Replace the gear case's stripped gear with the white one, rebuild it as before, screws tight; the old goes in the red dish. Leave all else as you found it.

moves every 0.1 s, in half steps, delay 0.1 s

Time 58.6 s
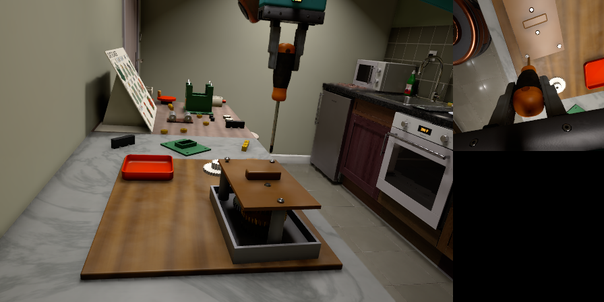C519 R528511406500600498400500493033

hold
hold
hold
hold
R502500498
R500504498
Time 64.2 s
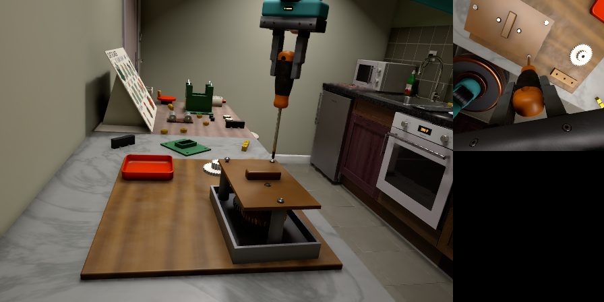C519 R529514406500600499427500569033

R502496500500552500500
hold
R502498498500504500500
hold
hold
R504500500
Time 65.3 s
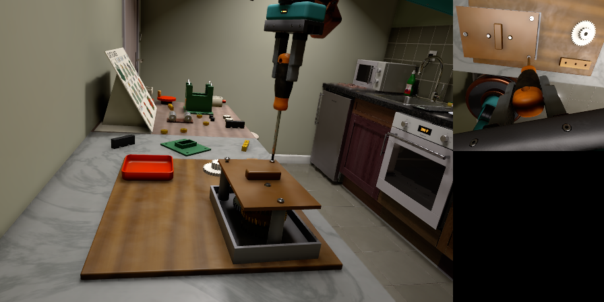C519 R529515406499600499448500586033

R502502500500374500500
R502502500500362498500
R502502498500358498500
R504502498500358500500
R504502500500358500500
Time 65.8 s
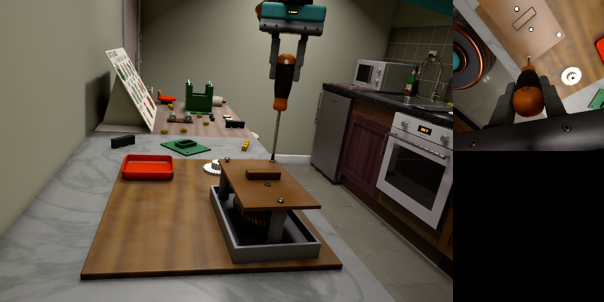C519 R529515406501600499401501511033

R504502500498358500500
R502502500498356498500
R502502500500356498500
R504502498500356498500
R504502500500358498500
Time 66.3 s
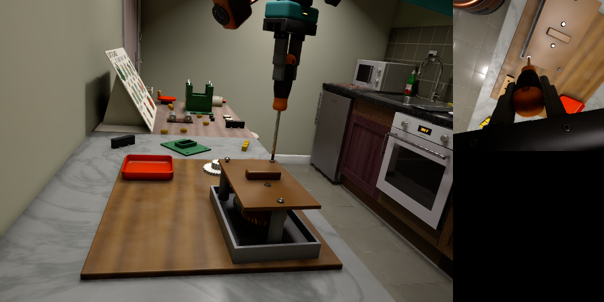C519 R529515406502600500441501419033

R504502500498358498500
R502502500498358498500
R502502500498358498500
R502502500500358498500
R502502500500358498500
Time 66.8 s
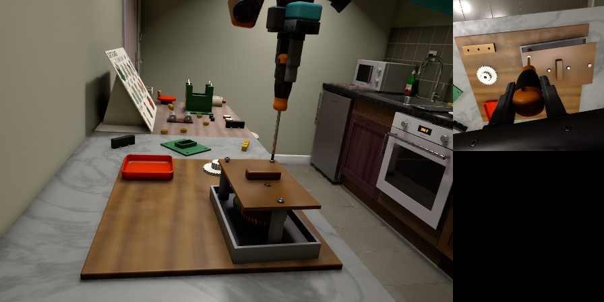C519 R529515406501600502539501408033

R502502500500358498500
R502502500500358496500
R502502500500358496500
R502500500500356498500
R502500500500356498500
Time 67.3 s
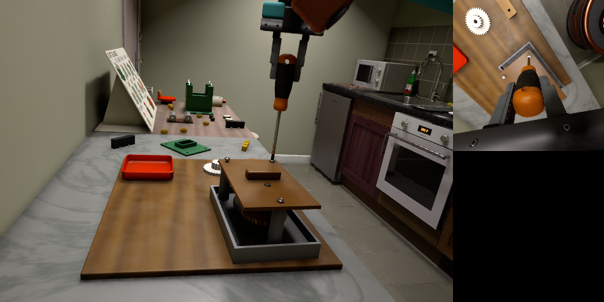C519 R529515406500600502599501488033

R502500500500362498500
R502492500500400498500
R502484500500450498500
R502482500500520498500
R504486500500580500500
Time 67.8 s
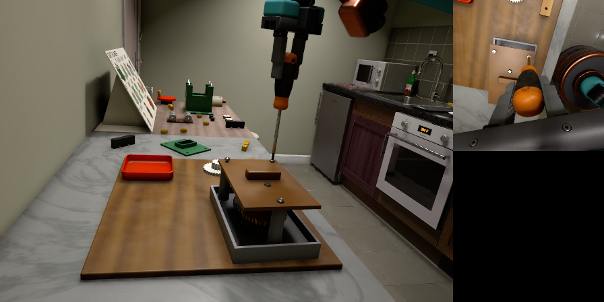C519 R529514406499600501582500557033

R502494500500618500500
R504496500500632502500
R502498498500634502500
R504498498502636500500
R502498498500636500500
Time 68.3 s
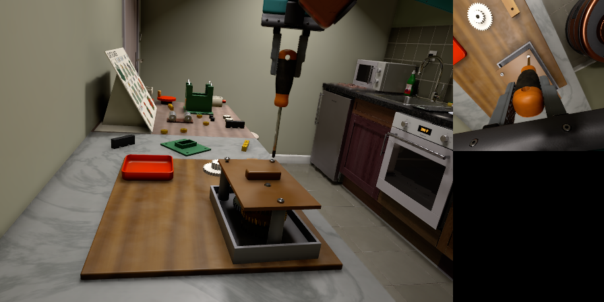C519 R529513406501600502597500476033

R502498500500636500500
R502496500500636502500
R504496500502636502500
R504498498502636502500
R502498498502636500500
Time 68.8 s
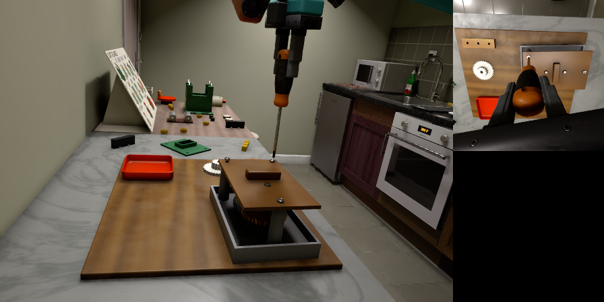C519 R529513406502600501532500405033

R502498498502636500500
R502498498502636500500
R502498498502636502500
R504496498502636502500
R502496500502636502500
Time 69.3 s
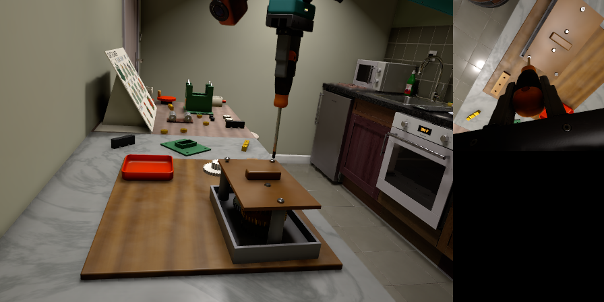C519 R529513406502600499438501422033

R502498500502636500500
R502498500502636500500
R502498498500638500500
R502496498500638500500
R502498498500636500500
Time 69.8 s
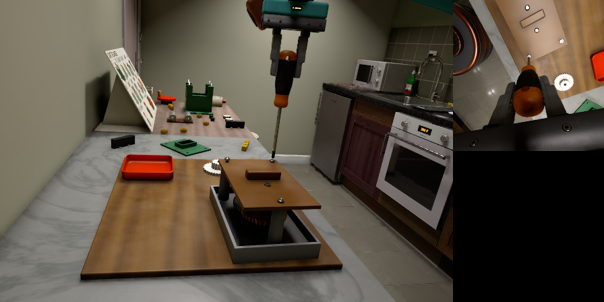C519 R529513406500600498401500511033

R502498500502636500500
R502498500502634500500
R502496498500604500500
R502498498500562500500
hold
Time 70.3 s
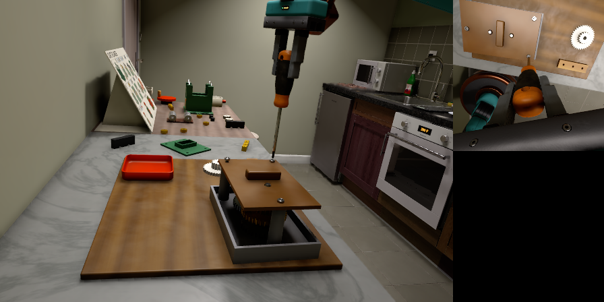C519 R529514406499600499448500585033

hold
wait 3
R504500500
R504504500500496500500
R504508500500482500500
R502506500500444500500
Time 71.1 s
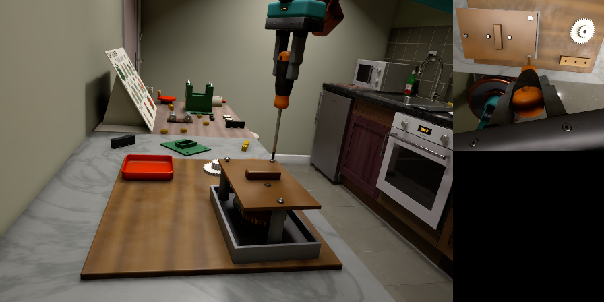C519 R529514406499600500453500588033

R502504500500404500500
R502500500500374498500
R504500500500362498500
R504500500500358500500
R504500500500358500500
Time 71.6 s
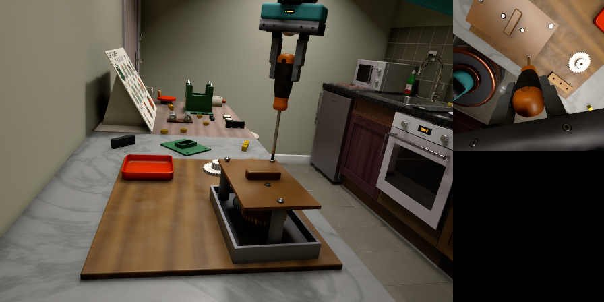C519 R529515406500600498409501541033

R504500500500358500500
R502500500500358498500
R504500500500358498500
R504500500500358498500
R504500500500358500500
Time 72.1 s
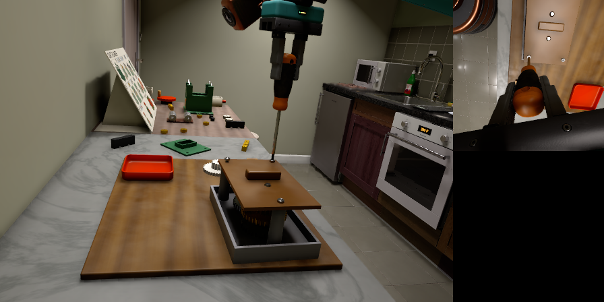C519 R529515406501600499419500442033

R504500500500358498500
R502500500500358498500
R502500500500358498500
R502500500500358498500
R502500500500358498500
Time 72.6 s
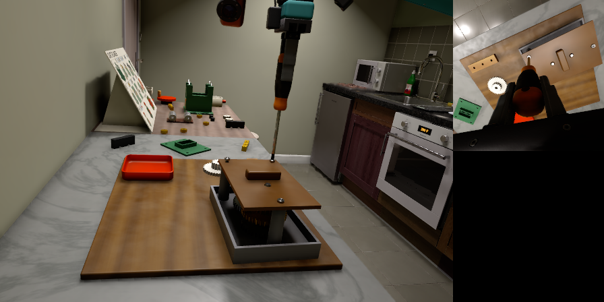C519 R529515406501600501510500400033

R502500500500358498500
R502500500500360498500
R502500500500360498500
R502500500500358498500
R502500500500358498500
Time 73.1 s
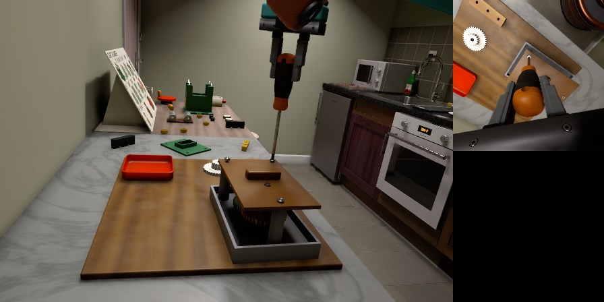C519 R529515406500600502591501458033

R502500500500358498500
R502498500500364498500
R502490500500400498500
R502482500500450498500
R504480500502522500500
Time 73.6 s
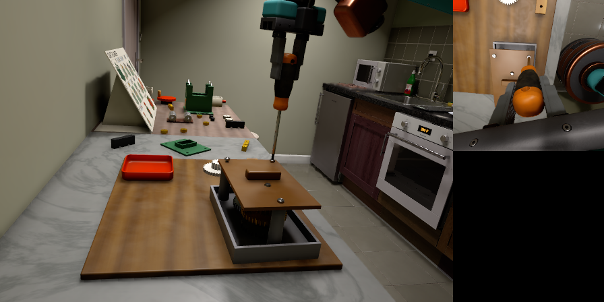C519 R529515406499600501585500553033

R504486500502580500500
R502494498502618500500
R502498498500632500500
R502498498500634502500
R504498500500636502500
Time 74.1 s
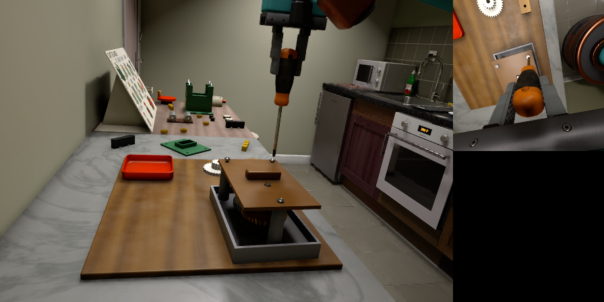C519 R529513406501600502600499506033

R504496500500636502500
R502498500500636502500
R502498500500636502500
R502498500502636502500
R504498498502636500500
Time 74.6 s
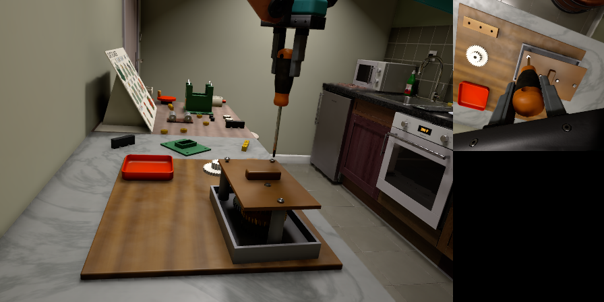C519 R529513406502600501559500419033

R502498498502636500500
R502498498500638500500
R502496498502636502500
R504496498502636502500
R504496498502636500500
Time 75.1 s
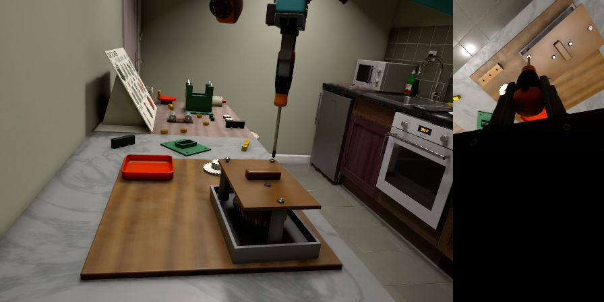C519 R529513406502600499463500407033

R502498498502636500500
R500498500502636500500
R502498500502636500500
R502498500502636500500
R502498498500636500500
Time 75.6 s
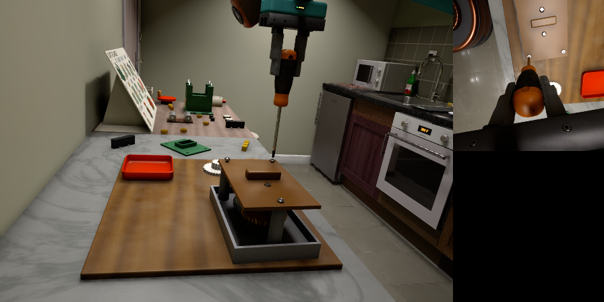C519 R529513406501600499402501481033

R502498498500636500500
R502498498500638500500
R504496500502636500500
R502496500502606500500
hold
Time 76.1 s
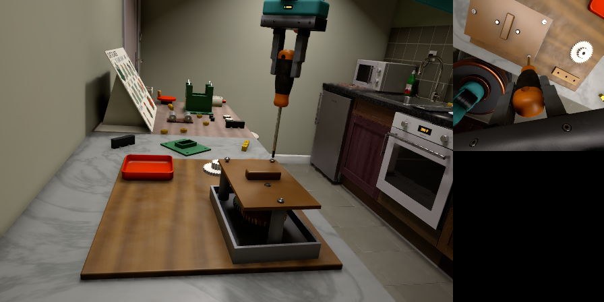C519 R529513406499600499431500573033

R502498498500522500500
hold
R504498498498502500500
hold
hold
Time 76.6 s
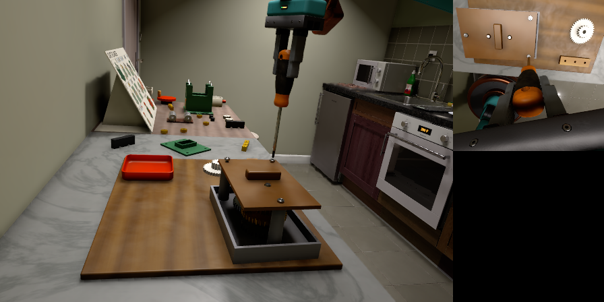C519 R529513406499600499453500588033

R502498500
R502502498
R502508498502496500500
R502510498502482500500
R502506498500444500500
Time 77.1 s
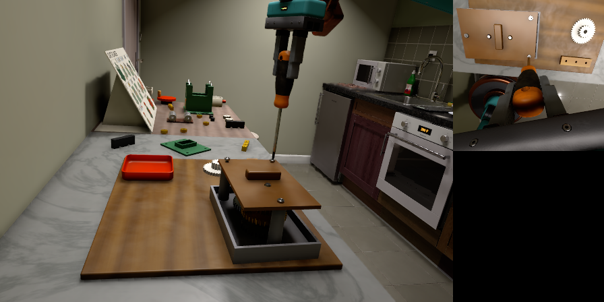C519 R529514406499600499453501588033

R504502500500404500500
R504500500500374498500
R504500500500362498500
R504500500500358498500
R504500500500358498500
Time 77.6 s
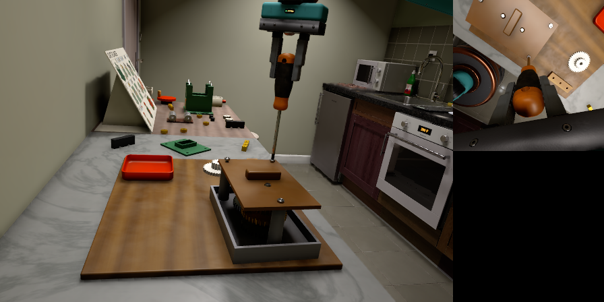C519 R529515406500600499409500541033

R504500500500356498500
R504500500500356498500
R504500500500358498500
R504500500500358498500
R502500500500358498500
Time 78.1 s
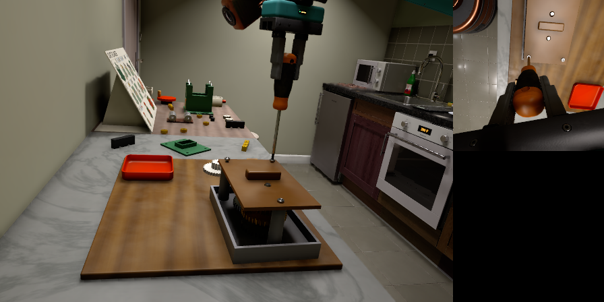C519 R529515406501600499419500442033

R502500500500358498500
R502500500500358498500
R504500500500358498500
R504500500500358498500
R502500500500358498500
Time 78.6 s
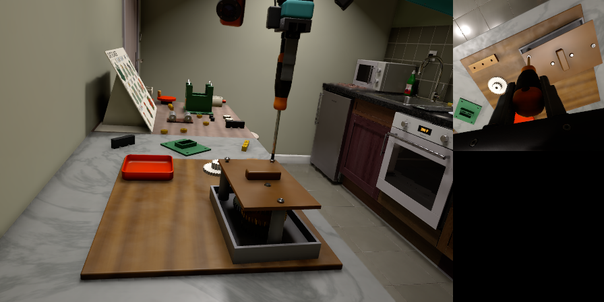C519 R529515406501600501509501400033

R502500502500358498500
R502500502500358498500
R502500502500358498500
R502500500500358498500
R502500500500358498500
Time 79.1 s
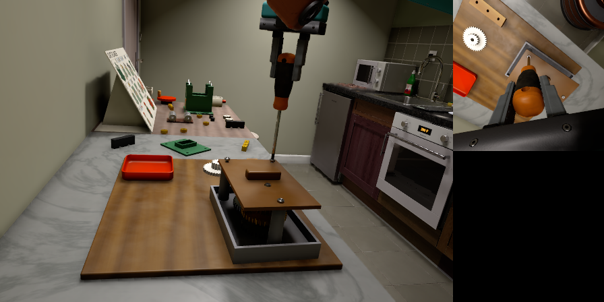C519 R529515406500600502591501458033

R502500500500358498500
R502500500500364498500
R502492498500400498500
R502482498500450498500
R502480498500520500500
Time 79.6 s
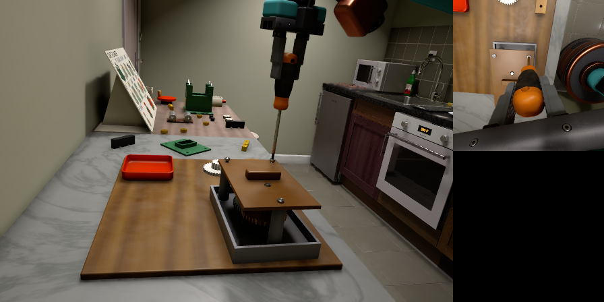C519 R529515406499600501585500553033

R504486500502580500500
R504494500502618500500
R502498500500632500500
R502498500500634502500
R502498500500636502500
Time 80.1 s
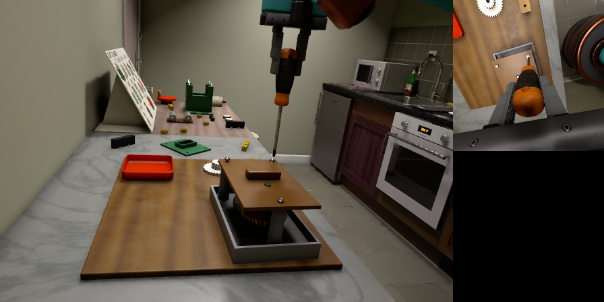C519 R529513406501600502600499506033

R504496500500636502500
R502496498500636502500
R502498498500636502500
R502498498502636500500
R502498500502636500500
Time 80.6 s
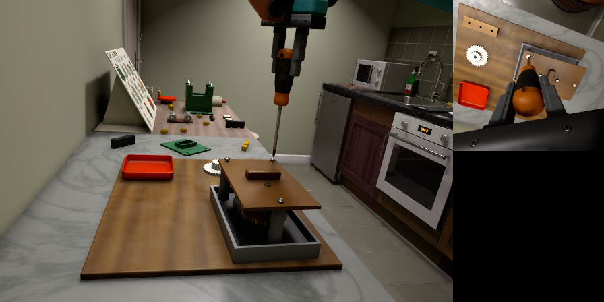C519 R529513406502600501559500419033

R502498500502636500500
R504498498502638502500
R504498498500638502500
R504496498500636502500
R502496498502636500500
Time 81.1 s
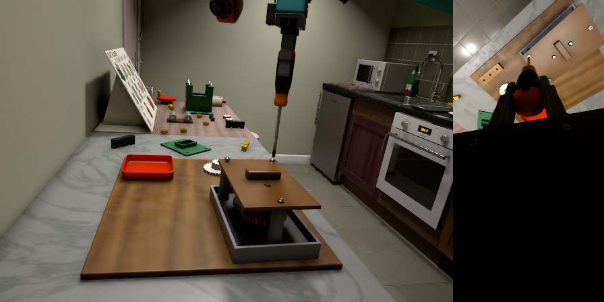C519 R529513406502600500463500407033

R502498498502636500500
R502498498502636500500
R502498500502636500500
R502496500502636500500
R502498500500636500500
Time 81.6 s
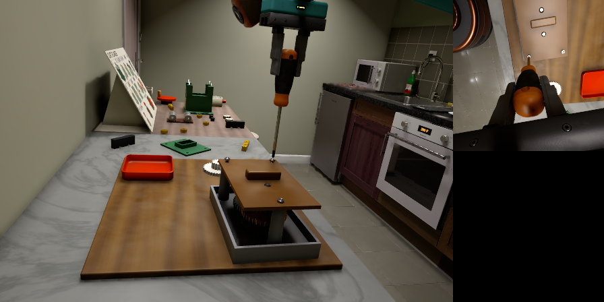C519 R529513406501600499402500481033

R502498498500636500500
R502498498500636500500
R502496498500636498500
R502498498500604498500
R502496500500562500500
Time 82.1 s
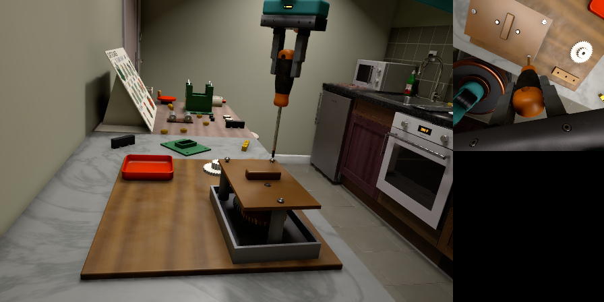C519 R529513406499600499431500573033

hold
hold
hold
hold
R504500498
R504504498
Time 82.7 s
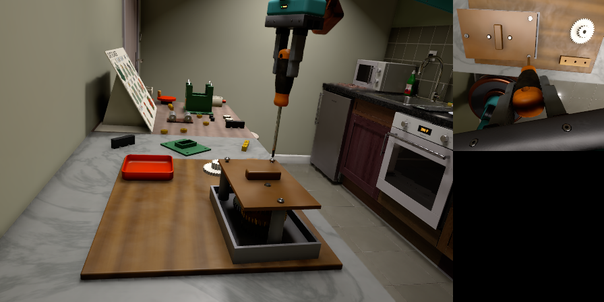C519 R529513406499600499453500588033

R504508498500494500500
R502510500500482500500
R502508500500444500500
R502504498500404498500
R502502498500374498500
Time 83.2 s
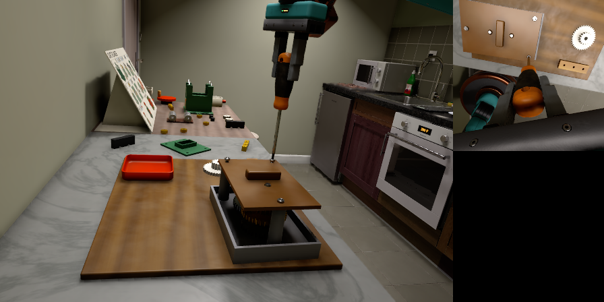C519 R529515406499600499438500579033

R502502498500362498500
R504502500500358500500
R504502500500358500500
R504502500500358500500
R502502500500358498500
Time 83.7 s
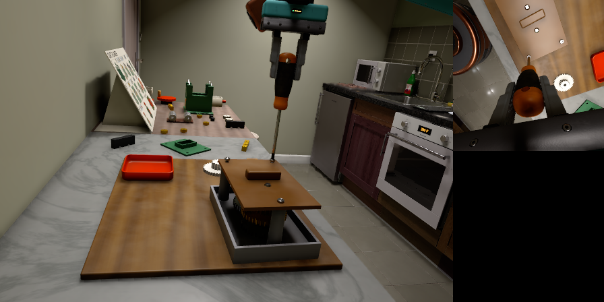C519 R529515406500600499400500490033

R502502500500356498500
R502502500498356498500
R504502500498356500500
R504502500498358500500
R504502500500358500500
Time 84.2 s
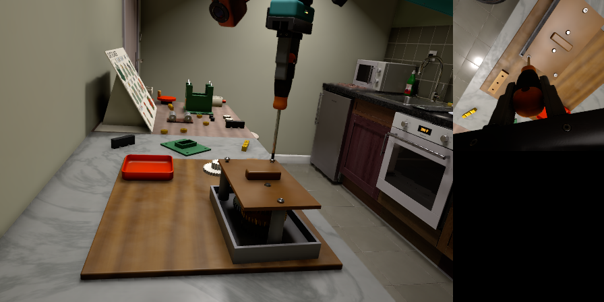C519 R529515406501600500459500409033

R502502500500358498500
R502502500500358498500
R502502500500358498500
R502502500500358498500
R502502500500356498500
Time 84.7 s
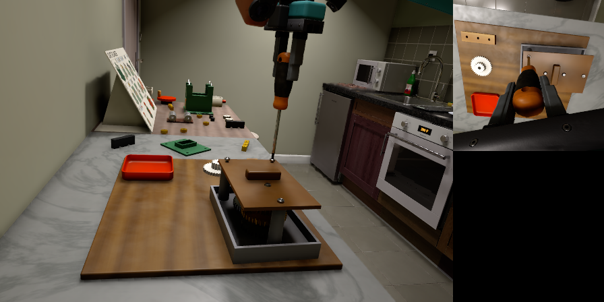C519 R529515406501600501558501418033

R500502500500356498500
R502502500500358498500
R502502500500358498500
R502502500500358498500
R502500500500362498500
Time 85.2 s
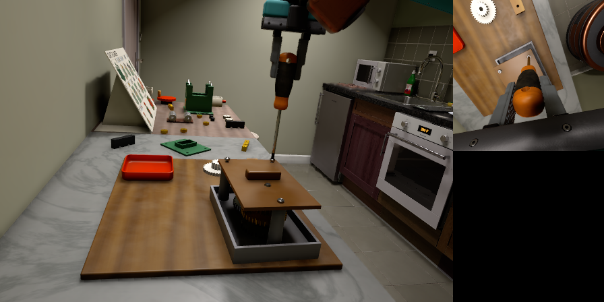C519 R529515406499600502600501509033

R502492500500398498500
R502484500500448498500
R502482498500520498500
R504486498502580500500
R502494498502618500500
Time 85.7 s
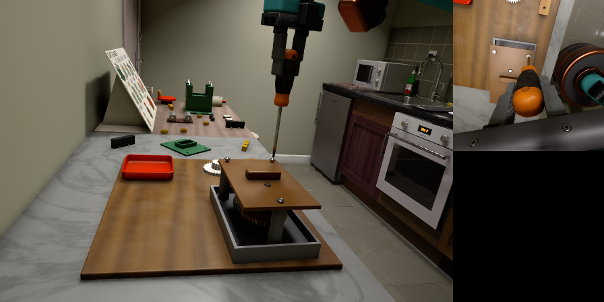C519 R529513406500600501586499550033

R504496500500632502500
R502498500500636502500
R502498500500636502500
R502498500500636500500
R502498500500636500500
